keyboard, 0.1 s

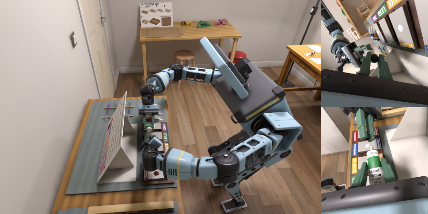R -75 831 861, 3 63 -78, -99 -6 -9, 33. L -60 828 770, -3 34 94, -65 71 -28, 17. Base. Camera 972, -1 63 78, 100 1 0

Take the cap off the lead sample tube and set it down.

R> d1 f1 w3 q2 j6 x2 L> d5 f4 s8 k4 e4 j7 x3
